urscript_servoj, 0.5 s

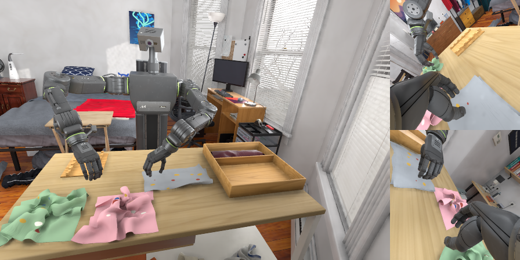R joints 102 49 -117 82 113 -33 -18, 628 -237 73, 6 5 -100, 77 63 7, 28, tips 13 19 104, 18 60 105, 3 60 105, -11 60 102, -23 62 92. L joints 76 11 -74 54 101 -69 -55, 602 -22 48, 0 0 -100, -1 100 0, 28, tips 13 -19 105, 18 -59 106, 4 -60 105, -11 -60 102, -23 -62 92. Torso joints 628. Base. Camera 1273 -71 499, -89 26 -37, 25 96 8
servoj([1.7846, 0.8593, -2.0479, 1.4276, 1.9669, -0.5790, -0.3072]) # right
rq_move(166) # right
set_thumb([0.013, 0.019, 0.104]) # right
set_index([0.018, 0.060, 0.105]) # right
set_middle([0.003, 0.060, 0.105]) # right
set_ring([-0.011, 0.060, 0.102]) # right
set_little([-0.023, 0.062, 0.092]) # right
servoj([1.3304, 0.1994, -1.2900, 0.9415, 1.7577, -1.1995, -0.9520]) # left
rq_move(167) # left
set_thumb([0.013, -0.019, 0.105]) # left
set_index([0.018, -0.059, 0.106]) # left
set_middle([0.004, -0.060, 0.105]) # left
set_ring([-0.011, -0.060, 0.102]) # left
set_little([-0.023, -0.062, 0.092]) # left
set_torso([0.628])
set_base([0.000, 0.000, 0.0000])

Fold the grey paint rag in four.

servoj([1.7679, 0.8581, -2.0265, 1.4036, 1.9941, -0.6041, -0.3550]) # right
set_thumb([0.012, 0.019, 0.104]) # right
set_index([0.018, 0.059, 0.105]) # right
set_middle([0.003, 0.059, 0.105]) # right
set_little([-0.023, 0.061, 0.092]) # right
servoj([1.3311, 0.1796, -1.2931, 0.9234, 1.7512, -1.1974, -0.9540]) # left
rq_move(168) # left
set_thumb([0.013, -0.020, 0.105]) # left
set_index([0.018, -0.060, 0.106]) # left
set_middle([0.003, -0.060, 0.105]) # left
